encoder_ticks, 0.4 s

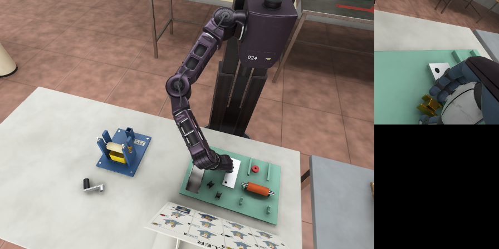R joints 63 33 -88 64 114 -71 -93, 470 -116 28, -6 -2 -100, -40 92 1, 28, tips 13 19 104, 17 59 105, 3 60 105, -11 59 102, -23 61 92. Torso joints 759. Base. Camera 891 -237 860, -60 -4 -80, -9 100 3
2763,2422,1049,2777,3350,1246,987,28,13,19,104,17,59,105,3,60,105,-11,59,102,-23,61,92,759,0,0,2048

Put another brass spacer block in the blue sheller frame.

2761,2419,1048,2770,3348,1244,986,15,13,25,104,17,52,105,3,53,105,-11,53,102,-23,54,92,759,0,0,2048
